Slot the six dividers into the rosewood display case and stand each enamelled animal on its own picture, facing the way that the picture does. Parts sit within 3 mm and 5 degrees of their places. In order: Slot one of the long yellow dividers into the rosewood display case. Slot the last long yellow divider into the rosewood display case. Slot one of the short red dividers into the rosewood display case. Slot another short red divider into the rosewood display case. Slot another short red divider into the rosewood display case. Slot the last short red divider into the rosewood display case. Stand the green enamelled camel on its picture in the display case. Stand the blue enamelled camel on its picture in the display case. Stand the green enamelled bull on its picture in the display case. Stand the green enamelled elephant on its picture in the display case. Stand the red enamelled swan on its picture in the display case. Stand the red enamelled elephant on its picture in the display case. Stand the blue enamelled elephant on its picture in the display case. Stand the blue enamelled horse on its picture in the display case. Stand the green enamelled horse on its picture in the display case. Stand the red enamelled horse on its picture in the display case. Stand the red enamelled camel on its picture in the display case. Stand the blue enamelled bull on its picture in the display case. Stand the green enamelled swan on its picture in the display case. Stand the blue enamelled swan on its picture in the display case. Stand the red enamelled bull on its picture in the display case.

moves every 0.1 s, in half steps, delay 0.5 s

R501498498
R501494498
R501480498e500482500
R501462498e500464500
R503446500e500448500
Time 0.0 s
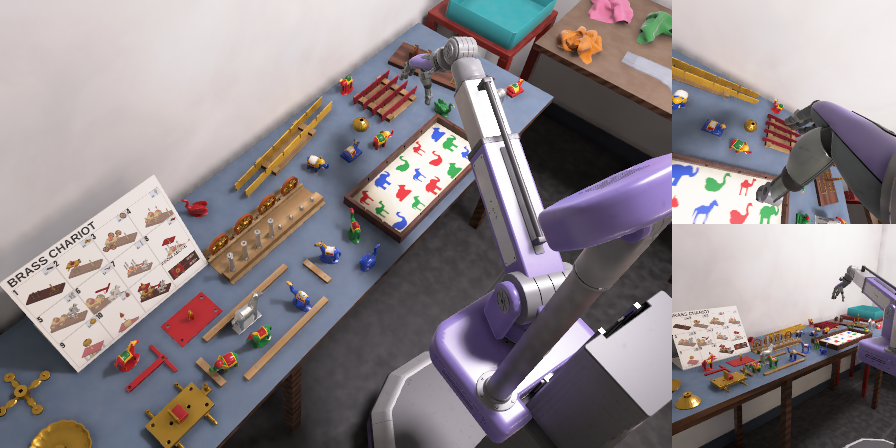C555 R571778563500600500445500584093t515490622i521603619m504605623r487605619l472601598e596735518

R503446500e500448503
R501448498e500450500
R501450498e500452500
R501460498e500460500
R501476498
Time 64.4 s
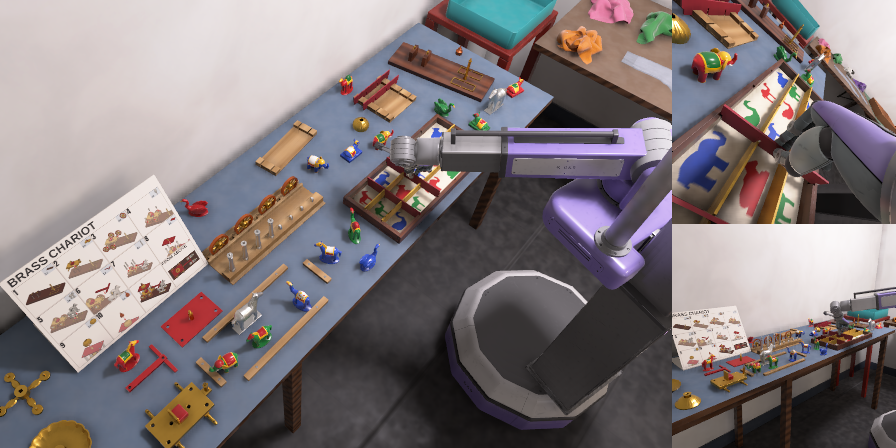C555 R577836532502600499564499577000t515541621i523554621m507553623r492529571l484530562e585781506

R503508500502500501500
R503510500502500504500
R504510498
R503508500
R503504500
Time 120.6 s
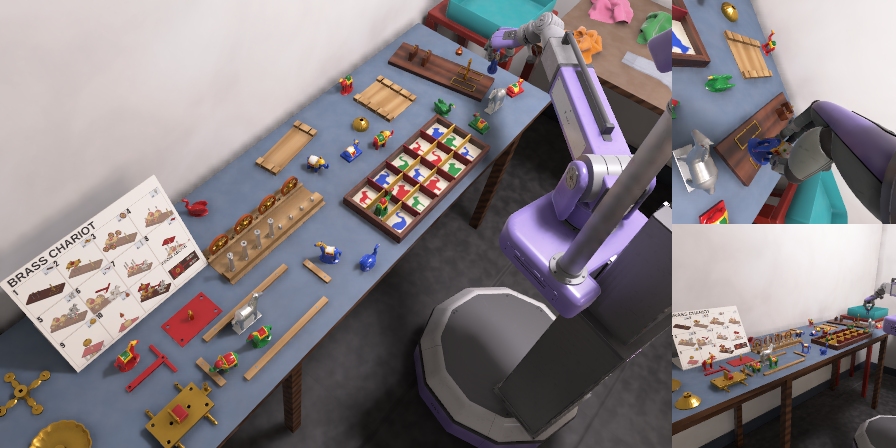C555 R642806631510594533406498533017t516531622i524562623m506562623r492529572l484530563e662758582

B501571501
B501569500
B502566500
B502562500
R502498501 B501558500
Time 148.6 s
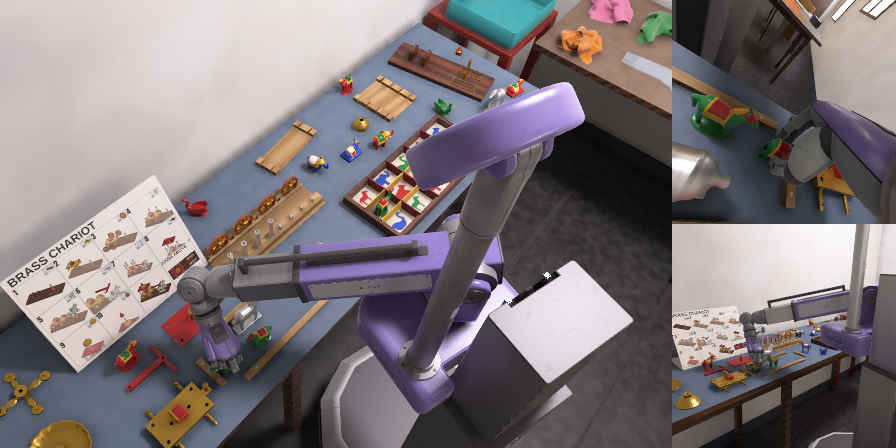C555 R454840385496600497557500418026t516528622i523568623m506569623r492531575l483531567e462784407

Rr500499496l500500498
Ri499495499r500499496l500500498
Rt502512497m499493498r500499496
Rr500500496l500501499
Rl501500503
Ri499494499l501500503
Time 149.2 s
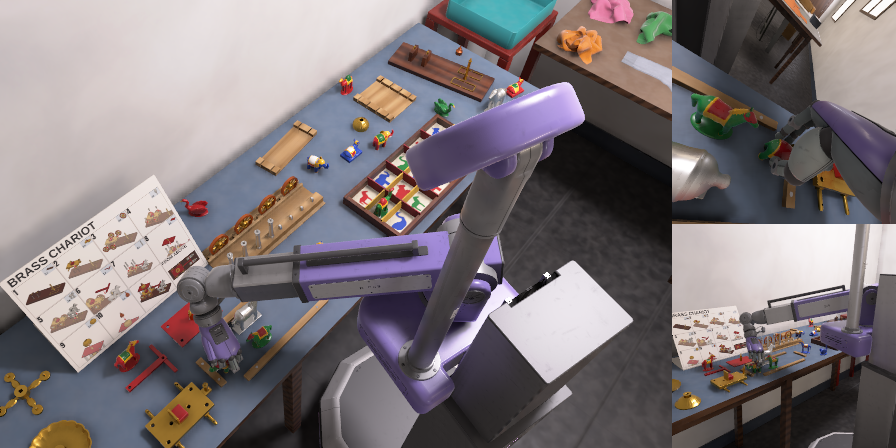C555 R454840385496600497557500418025t515528622i524567623m507568623r492529569l484530560e462784407

hold
Rt501512497l501500503
hold
Rt500512496
hold
hold
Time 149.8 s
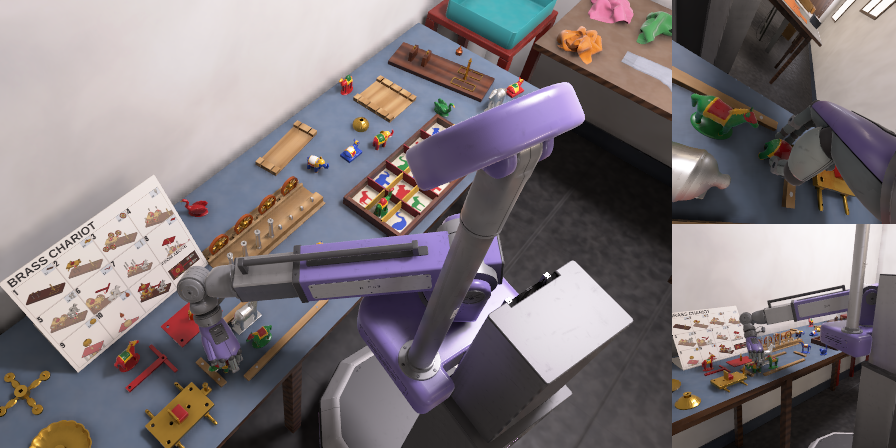C555 R454840385496600497557500418025t515528622i523567623m506568623r493528566l483529560e462784407

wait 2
R502484501
R502466501
R502446501
R502430501
R502412501
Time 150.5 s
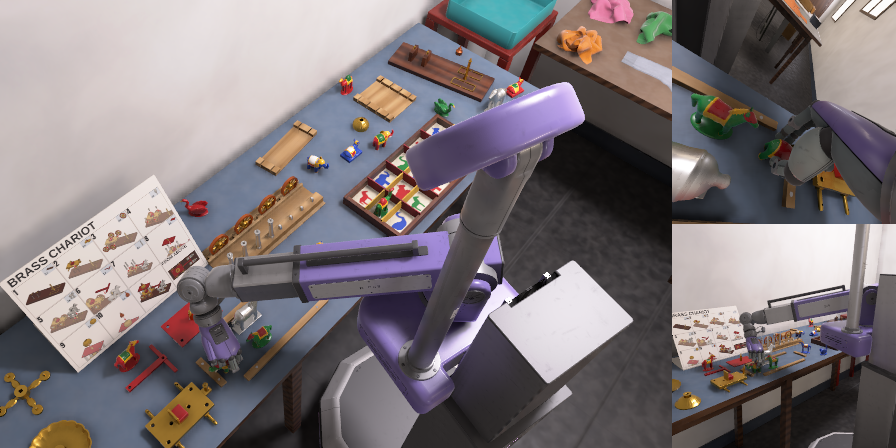C555 R454840385496600497557500418025t515528622i523567623m506568623r493528566l483529560e462784407

R502400504499502502500
R503386520500508500500
R507382542500516500500
R512410583500532500500
R519450620500544500500
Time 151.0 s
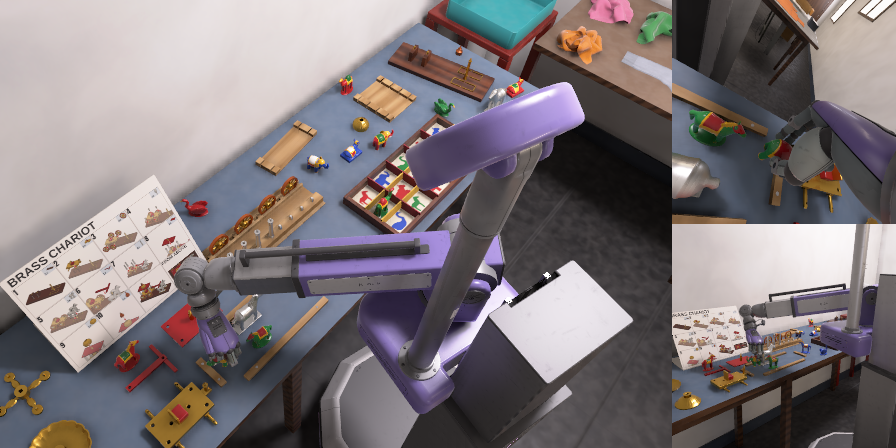C555 R454826385496600497557500418025t515528622i523567623m506568623r493528566l483529560e463772408

R525482642500552500500
R529494647500554500500
R536500645501552498500
R540500643503552500500
R548500641503552502500
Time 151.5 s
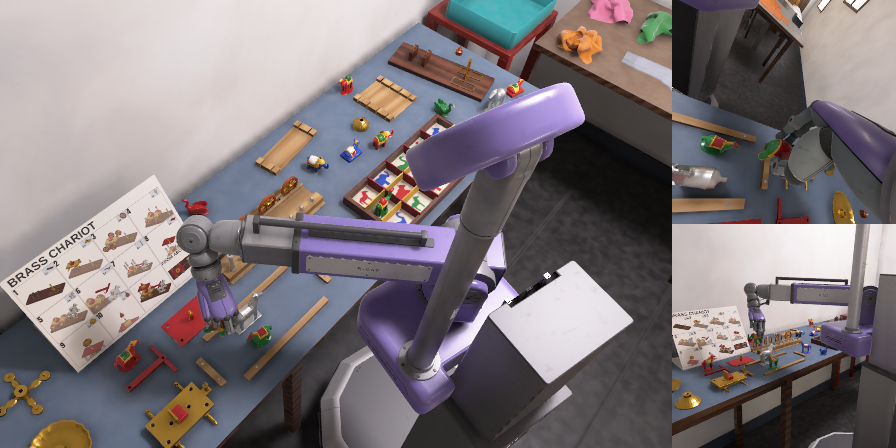C555 R456803400495600498540500408025t515528622i523567623m506568623r493528566l483529560e470753422

R552500642503552502500
R557500638503548502500
R560500638505548504500
R565500634505548504500
R569500632505548504500
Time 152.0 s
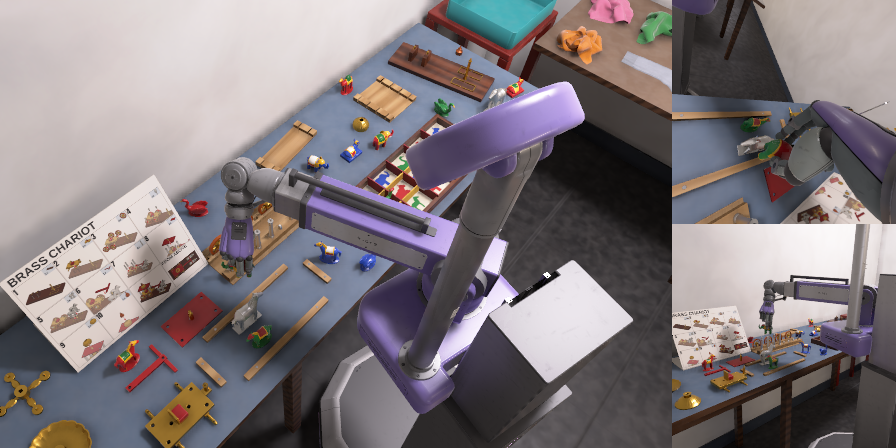C555 R464802432494600500499500400025t515528622i523567623m506568623r493528566l483529560e484752448

R576500630504548501500
R580500628504548501500
R584500623504546501500
R588500621504546501500
R592500619503546500500
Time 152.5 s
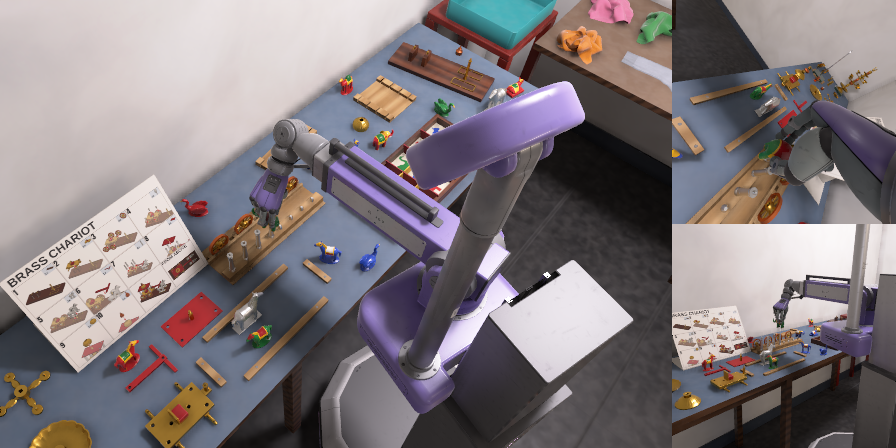C555 R480802470492600505454500411025t515528622i523567623m506568623r493528566l483529560e512752477

R597500618503546500500
R601502613501544498500
R605502611501546498500
R607500605500546500500
R611500603500546500500
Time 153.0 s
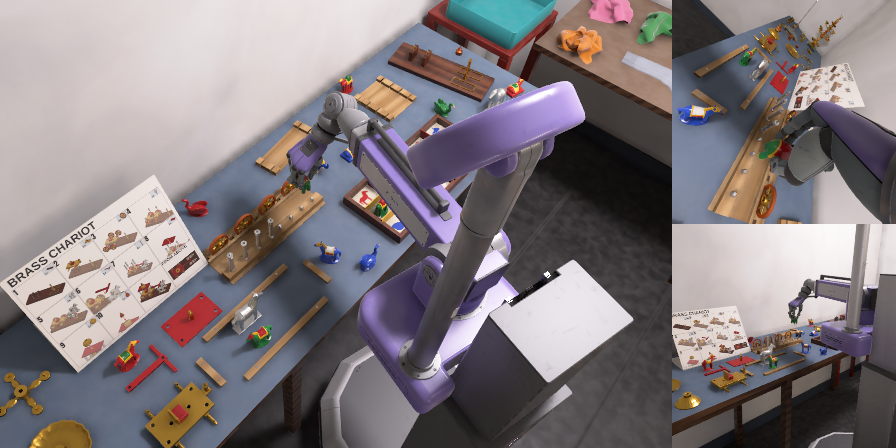C555 R501802501494599509423501437025t515528622i523567623m506568623r493528566l483529560e535752495

R614500598501544498500
R619500594500544497500
R623500590498544499500
R624500585497544498500
R626500582497546498500
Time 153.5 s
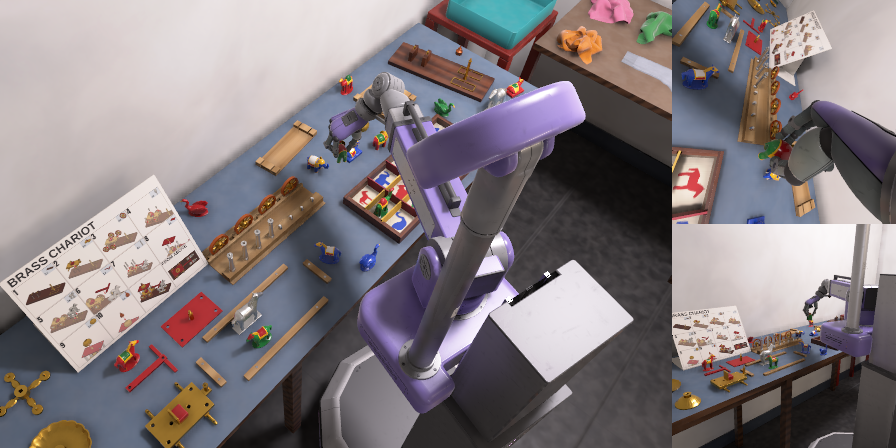C555 R526802528497599510404500471025t515528622i523567623m506568623r493528566l483529560e559752511

R628500576496546499500
R634500571496546499500
R633500565498544499500
R638500561500544497500
R639500554501544498500
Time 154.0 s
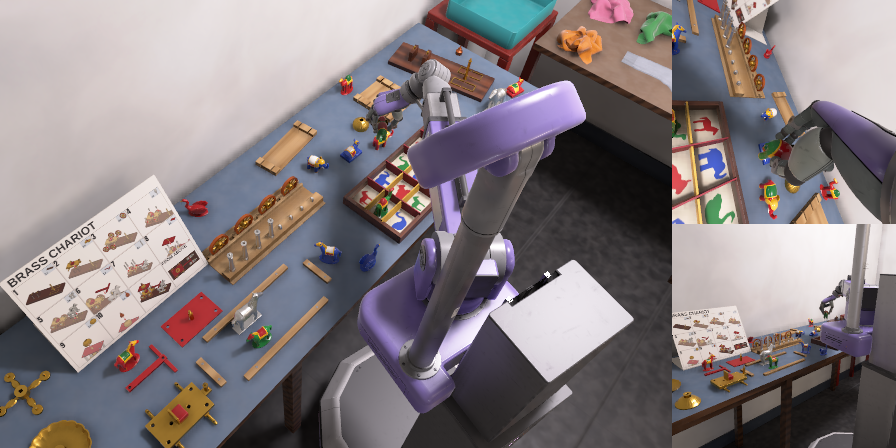C555 R553802549500600508400500504025t515528622i523567623m506568623r493528566l483529560e579752521

R635500546501544498500
R623502538501540498500
R594514527500530497500
R564528517500520497500
R533542509501512498500
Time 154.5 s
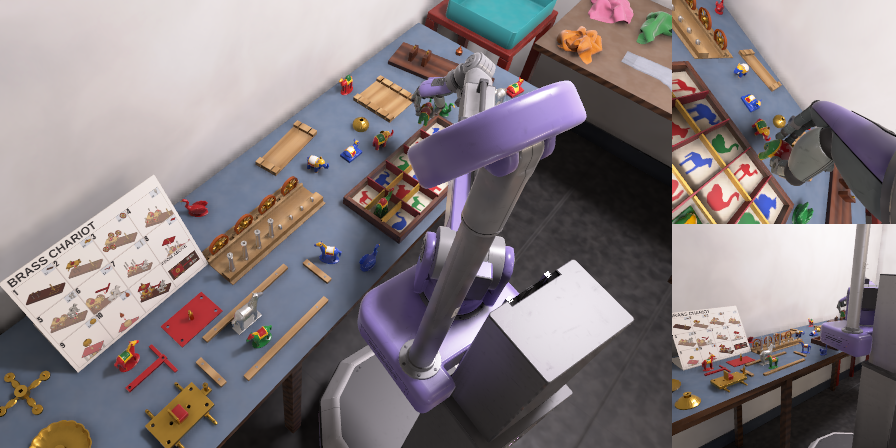C555 R590802567503600504411500545025t515528622i523567623m506568623r493528566l483529560e610752531

R513546502
R501546498
R498542499
R498530499
R498512499
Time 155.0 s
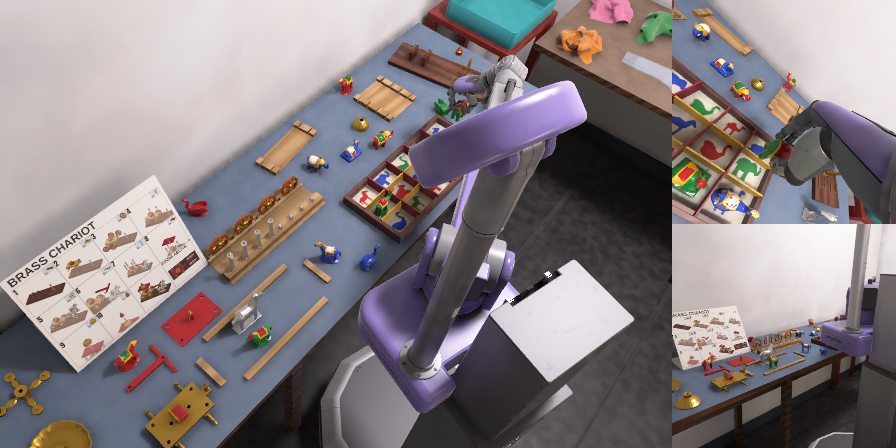C555 R612807573504600503424501565025t515528622i523567623m506568623r493528566l483529560e625756532

R498502499
hold
hold
hold
R501498498
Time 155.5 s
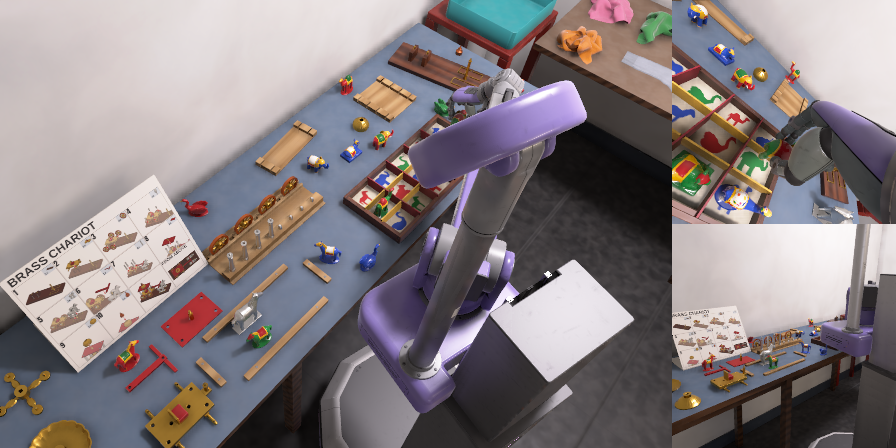C555 R612816573504600503424501565025t515528622i523567623m506568623r493528566l483529560e625764532

hold
R500498497
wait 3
R500510497
R498526496501500498500
R498550496
R498566499
R500572500
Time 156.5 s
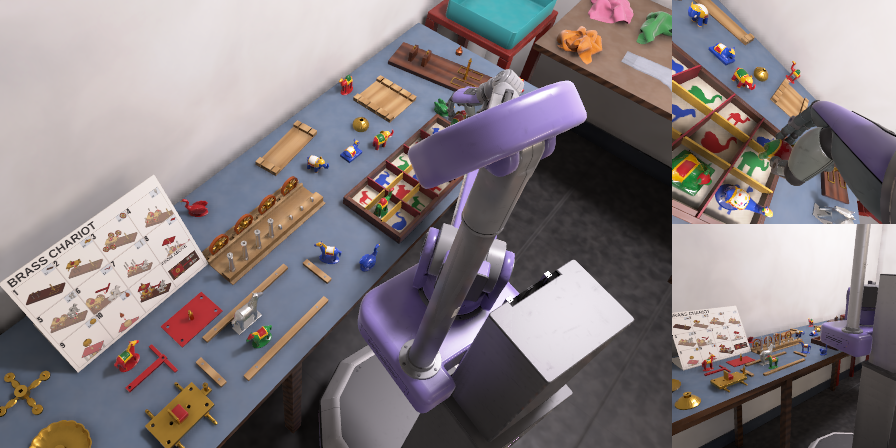C555 R612816573504600503424501565025t515528622i523567623m506568623r493528566l483529560e625764532

R500566500
R500550497
R500534497
R500518497
R500508500
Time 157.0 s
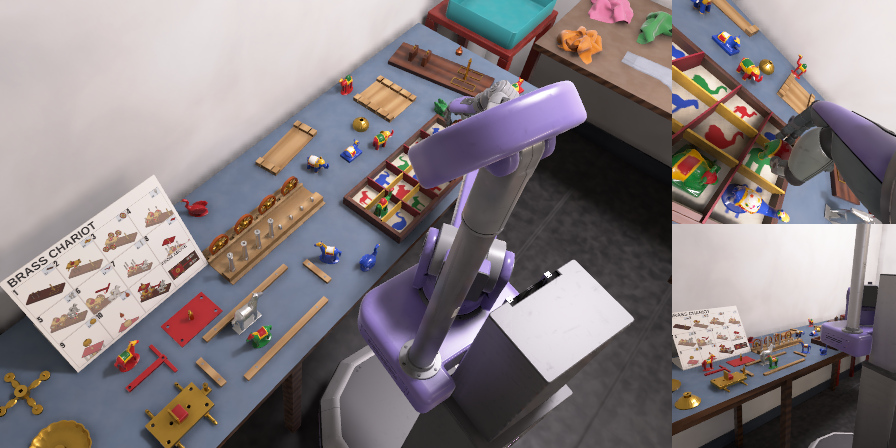C555 R611829573505600504424501565025t515528622i523567623m506568623r493528566l483529560e625775532

hold
hold
Rt501509497i499496499m500495498l500500502
R500500500500502500500t500503500i500499500m500498500r500500499l500500501
Rt500499500i500501500m500501500r500500501l501500500
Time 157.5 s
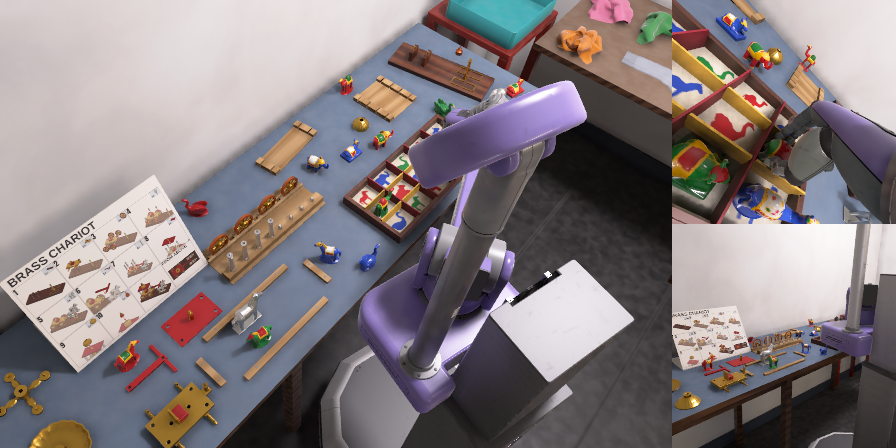C555 R611838572505600504424501565025t515528622i523567623m506568623r493528566l483529560e625782532

R498500499500500500500r500500501l501500500
Ri500501500m500501500r499500500
Rt500499500i500501500m500501500r500500499
Rt500498500i500502500m500503500
Rt500498500i500502500
Ri500502500r500500501
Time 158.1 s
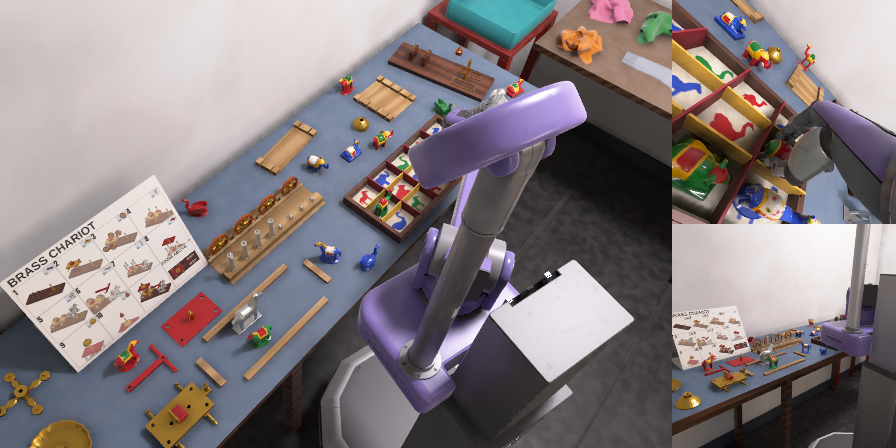C555 R611838573505600504425501566027t515526622i523568623m506569623r493528567l483529561e625782532

Ri500502500r499500502l500501502
Ri500501500
hold
Rm500499500l501500500
Rm500499500
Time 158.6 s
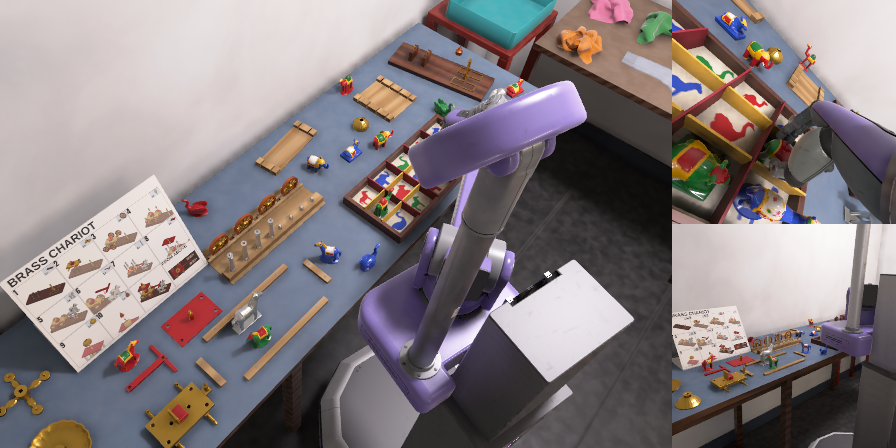C555 R611838572505600504424501565031t514524622i523570623m506572623r493528567l483529561e624782532

Rm500501500
Rm500500501
Rm500499500
Rm500499500
hold
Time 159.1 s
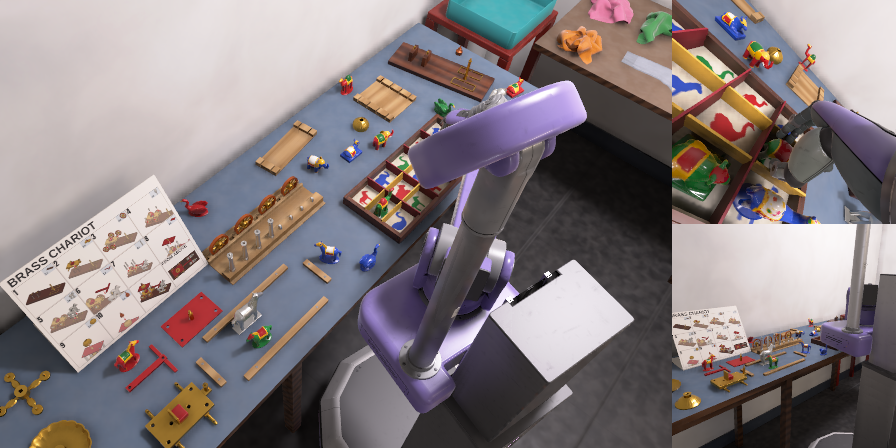C555 R611838572505600504424501566032t515525622i524572623m506572623r492529569l482530562e624782532

R498490499
R498476499
R500458500r500500501l500501502
R500442500r499501504
R500430500r499502505l501501502
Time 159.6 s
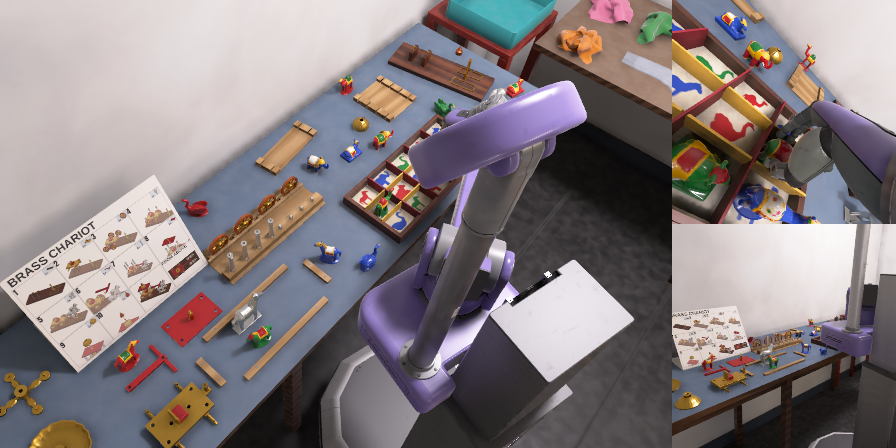C555 R611838572505600504424501565031t515524622i523571623m506571623r492529569l482529562e624782532

R498422499m500501500r499502505l501501502
R488410493501496498500r500501503l500501502
R466402485501488498500r500501503l500501502
R431418472503476500500r500501503l500502506
R398456460503464500500l500501505
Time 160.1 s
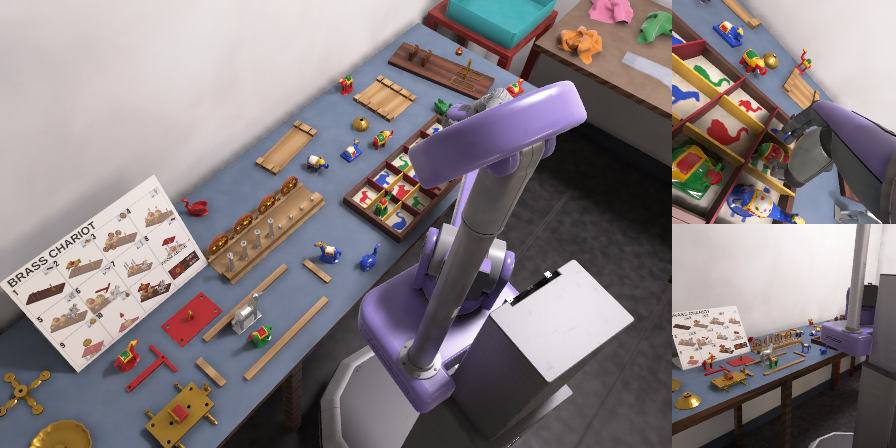C555 R611829573505600504424501566032t514524622i523571623m506571623r492529571l482530563e624773532

R375488451503456500500
R366498447503454500500
R364500445503452500500
R366500447504452501500
R367500448504452501500
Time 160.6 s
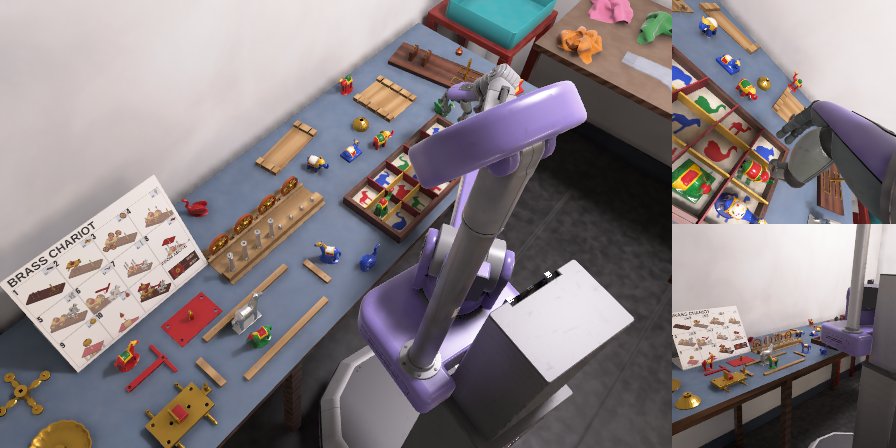C555 R604809570506600505419501559032t514524622i523571623m506572623r491531577l482532567e619758530

R366502447504454501500
R366500447504454501500
R366500447503452502500
R368500446503452502500
R367502448503454502500
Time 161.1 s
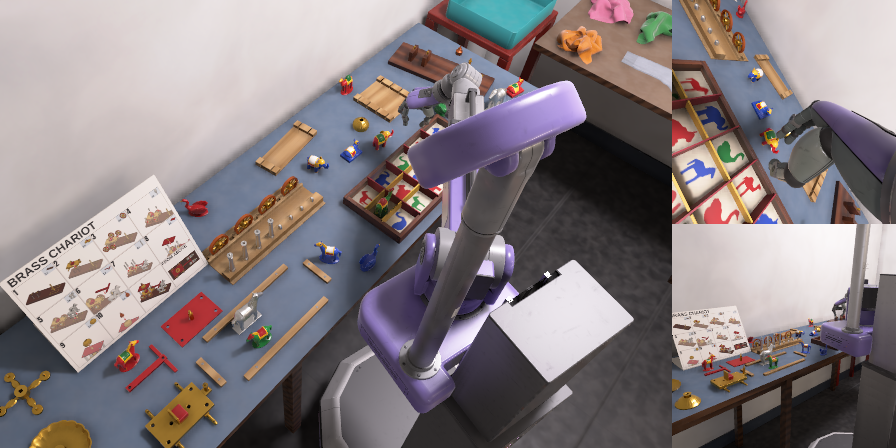C555 R569807556504599511402501519032t514524622i523571623m506572623r491532578l482532570e590756523

R367502448502454504500
R366500447504452505500
R370500447504452505500
R369500449504454505500
R366500449502454504500
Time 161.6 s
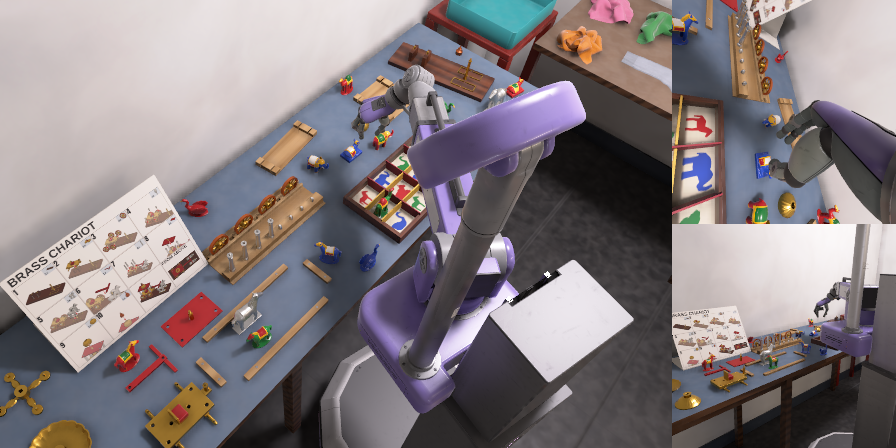C555 R535807543499599516402502479032t514524622i523571623m506572623r491532578l482532570e563756519

R367500448502452504500
R367500448502452507500
R367500448502452507500
R366500449501454506500
R366500449501452506500
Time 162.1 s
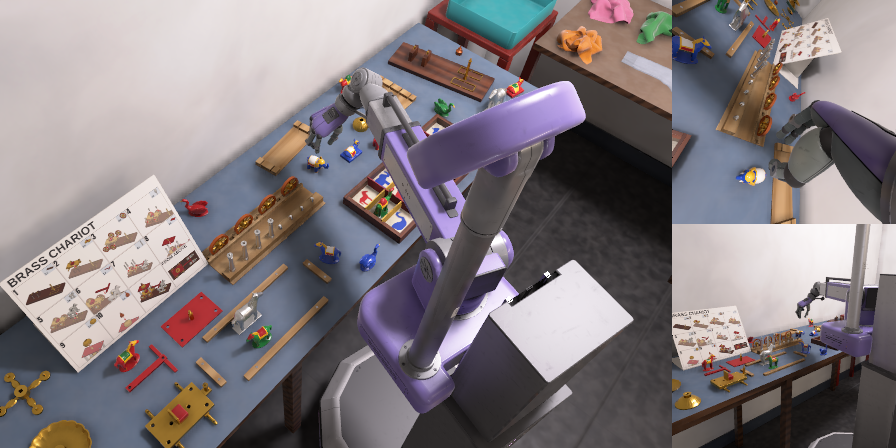C555 R504807531491598517416501446032t514524622i523571623m506572623r491532578l482532570e540756518

R366500449501452506500
R369500449501454506500
R371500450500456507500
R374500453500456507500
R387502455501458506500
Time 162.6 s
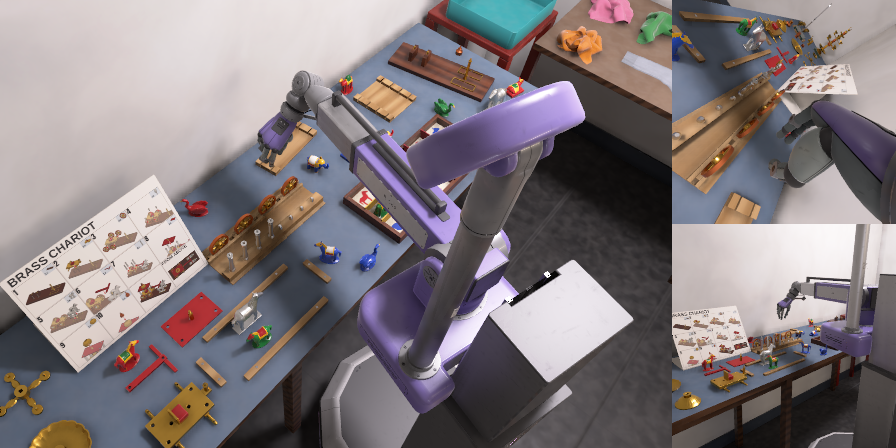C555 R467807517481597513448501415032t514524622i523571623m506572623r491532578l482532570e500757516

R408508460501464506500
R440518471499476504500
R469530488
R490532497
R499524502
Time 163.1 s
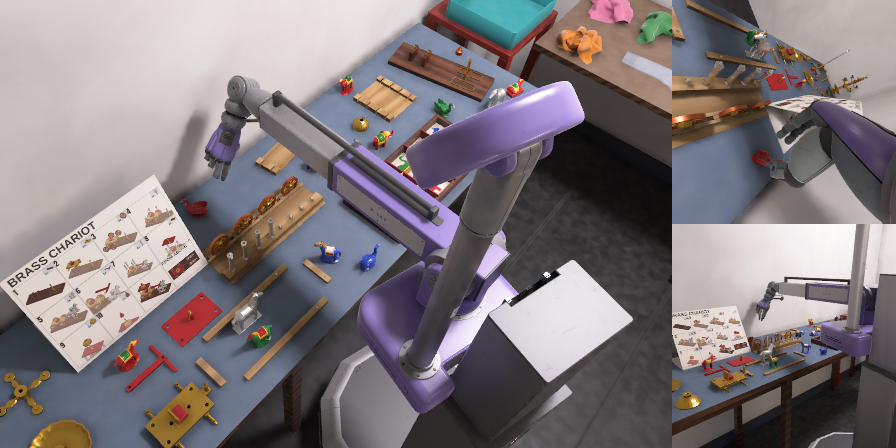C555 R437808505474596505482500402032t514524622i523571623m506572623r491532578l482532570e470758514

R502510501
hold
hold
hold
hold
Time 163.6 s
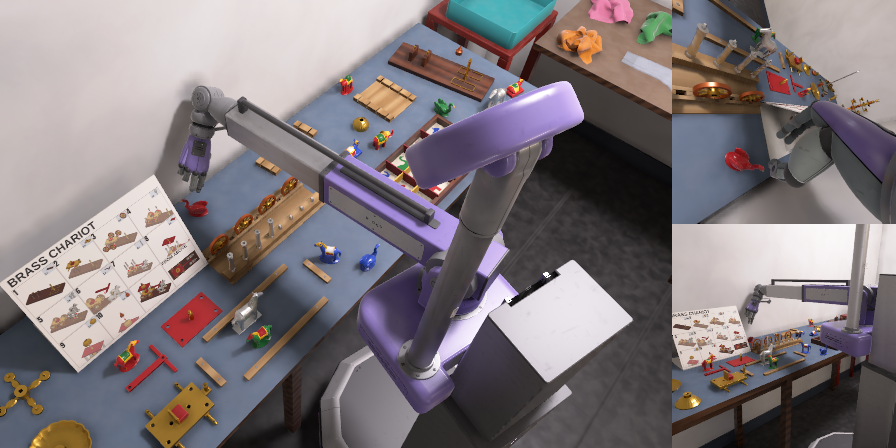C555 R422814499472596500500500400032t514524622i523571623m506572623r491532578l482532570e453764512

hold
R506496499
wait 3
R503512502500498500500t501498500i500501500m500501500
R505530504500496500500t501496500i500504500m500503500
R506550505500494500500t500496500
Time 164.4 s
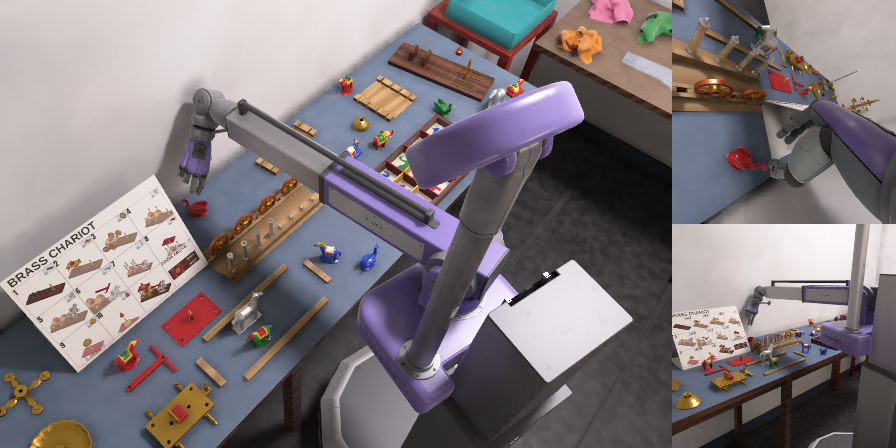C555 R422815500471596500500500400032t514524622i523571623m506572623r491532578l482532570e453764512

R506560502
R504566501t500499500
R503566500
R503560500
R503552500
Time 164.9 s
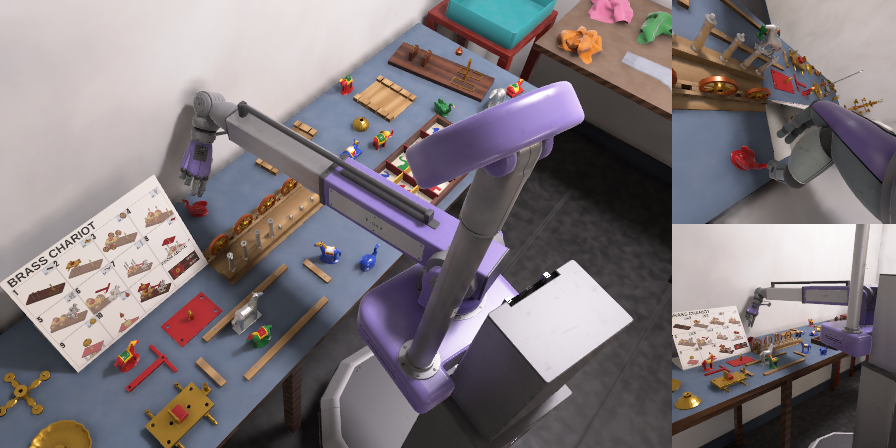C555 R423821500472596499502500400038t515521622i524575623m506574623r491532578l482532570e453769513

R503534500
R503516500
hold
hold
hold
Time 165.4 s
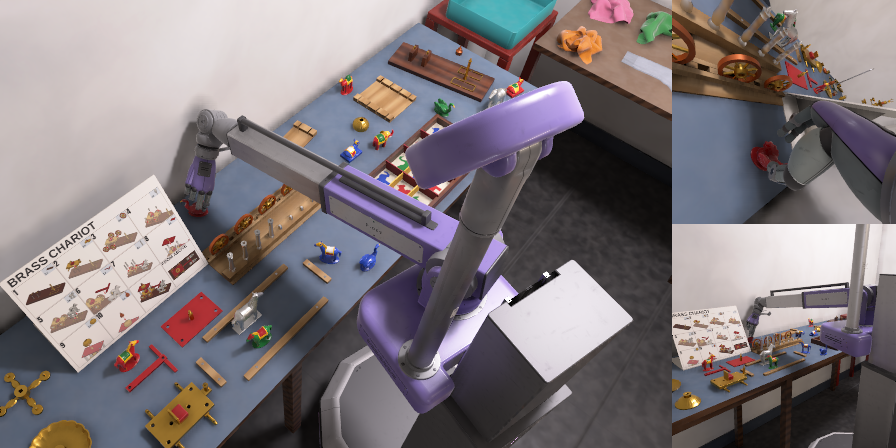C555 R423836500472596499503500400040t515520622i524575623m506575623r491532578l482532570e452781513

R503500500500498500500t500504500i500495500m500496500
R503504502500496500500t500505500i500494500m500495500
R503504502t500505500i500494500m500495500
Rt500504500i500494500m500495500
Rt500504500i500494500m500495500
Rt500499500i500494500m500499500
hold
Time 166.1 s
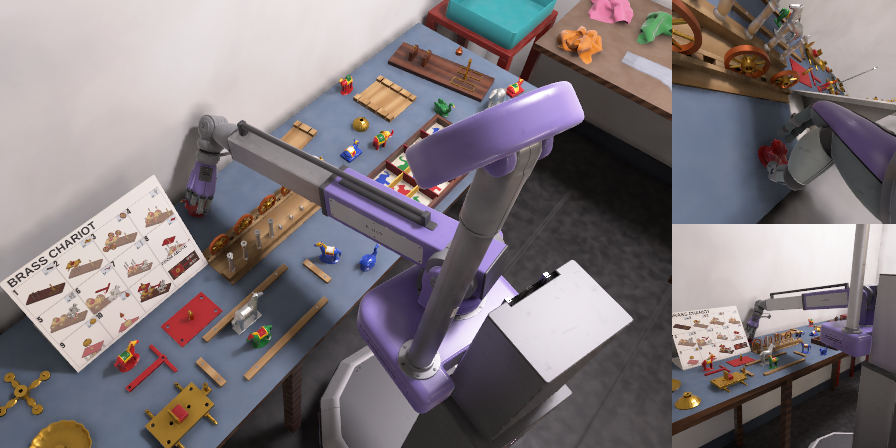C555 R423840500472596499504500400036t515522622i524573623m506573623r491532578l482532570e452786513

Rt501509498i500496499m500495498r500499498
Rt502519495i499493499m500491497r500499496l501500497
Rt502524492i498490498m500489496l501499496
Rr500499496l502499496
Ri498488497m499488496r500499496l501499496
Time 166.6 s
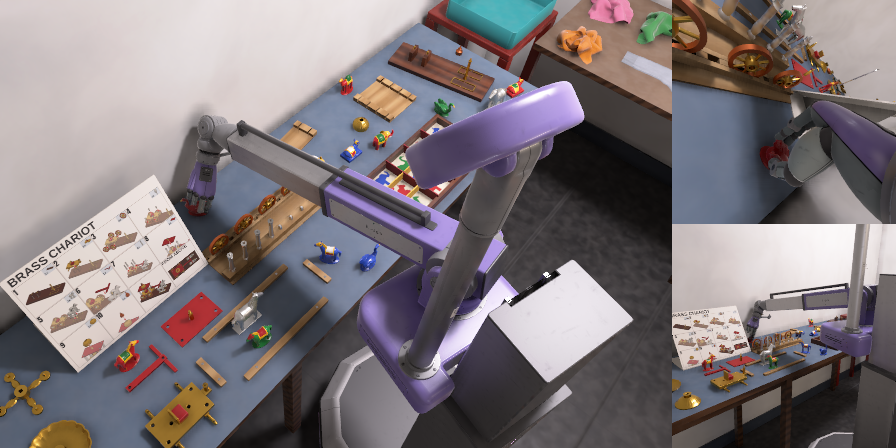C555 R423840501472596499505500400027t515525622i524565623m506568623r491532578l482532570e452786513

Ri499489497r500499496l501499496
Rl502499499
hold
Rm500488496
hold
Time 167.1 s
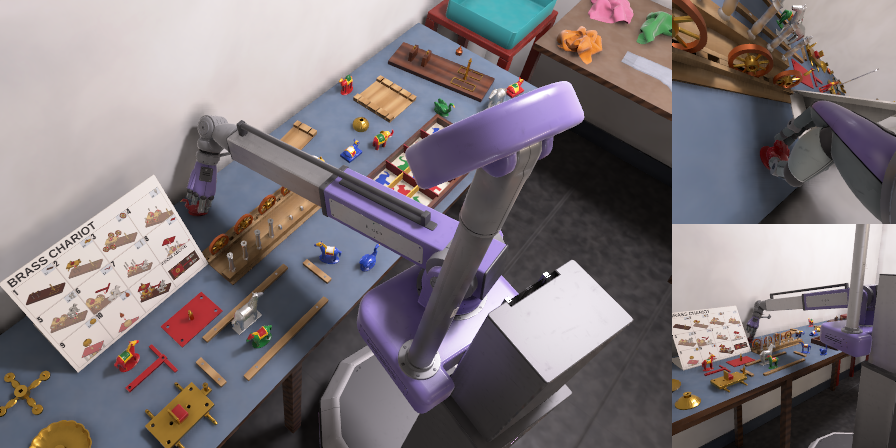C555 R423840501472596499505500400024t515527622i523564623m506567623r492530574l483531565e452786513

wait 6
R503482500
R503466500
R503446500
R503430500
R505416496
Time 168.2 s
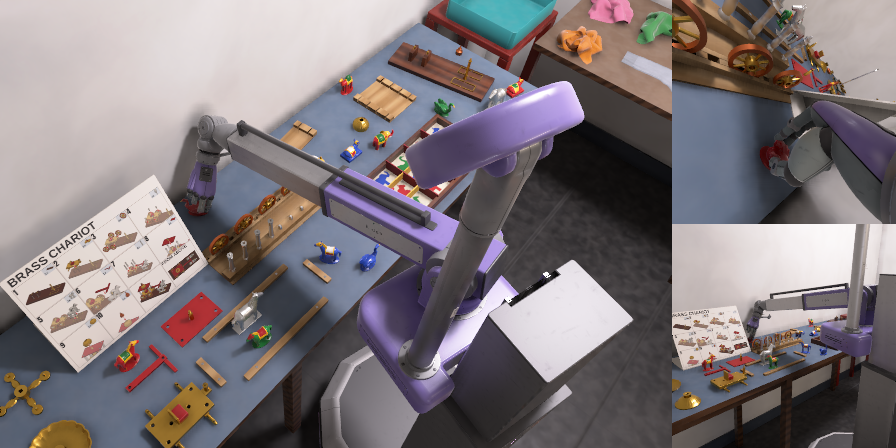C555 R423840501472596499505500400023t515527622i524564623m506567623r492530572l484530563e452786513

R511404495
R525392503500506500500
R542386521500516500500
R570410546499532502500
R594446568499544502500
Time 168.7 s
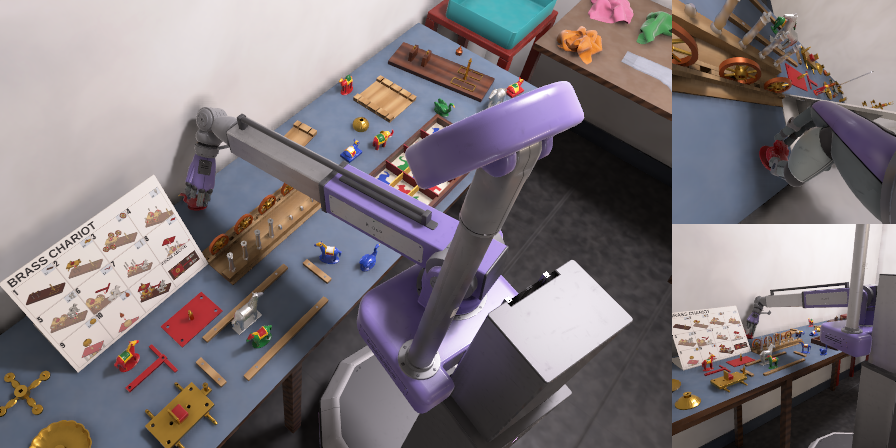C555 R423831501472596499505500400024t515527622i524564623m506567623r492530572l484530563e452778513

R614478578500552500500
R622496577500554500500
R625502574500556500500
R623502575500556500500
R623502575500554500500
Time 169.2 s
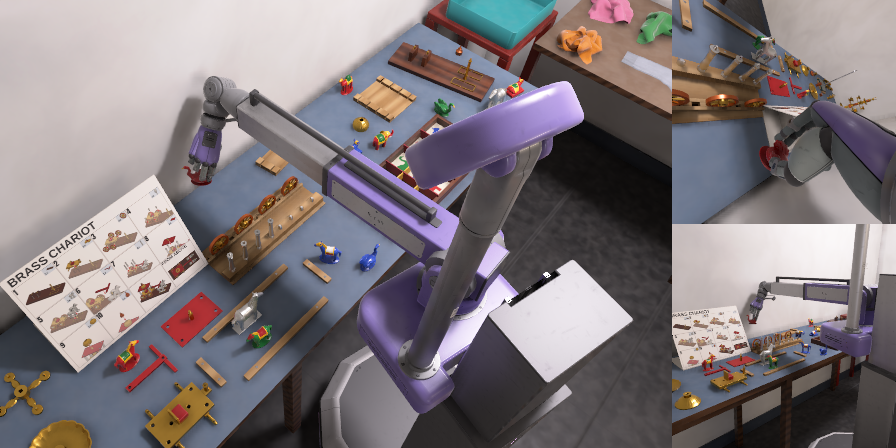C555 R434805507471596503489500401024t515527622i524564623m506567623r492530572l484530563e470755517

R625504576500554500500
R623504575500554500500
R622502574501554498500
R622502574501554498500
R622502577501554498500
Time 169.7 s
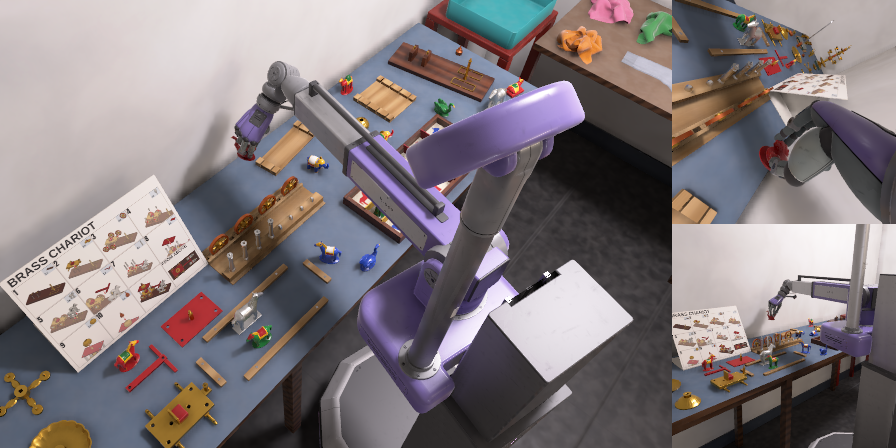C555 R464804527476596515445499417023t515527622i524564623m506567623r492530572l484530563e507755524

R622504577500554500500
R622502577501556498500
R619502574501554498500
R622502577501554498500
R622502577503554500500
